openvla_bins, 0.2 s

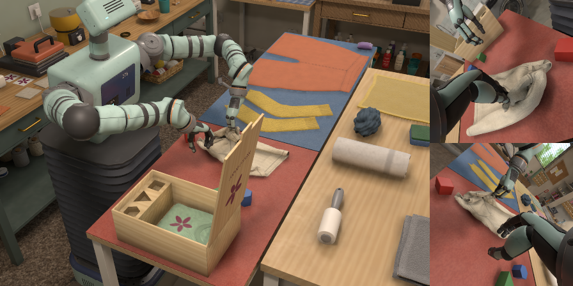R -47 13 1498, 3 81 58, 83 -34 44, 34, tips 13 16 104, 18 63 105, 3 63 105. L 63 -59 1668, 6 73 69, 26 -68 69, 0, tips 12 -36 105, 18 -43 106, 3 -41 106. Base. Camera 1004, -3 -81 -58

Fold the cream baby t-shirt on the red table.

128 128 128 128 128 128 108 128 128 128 128 128 128 128 128 128 129 116 132 121 126 128 1 128 128 128 128 128 128 128 128 128 128 128 128
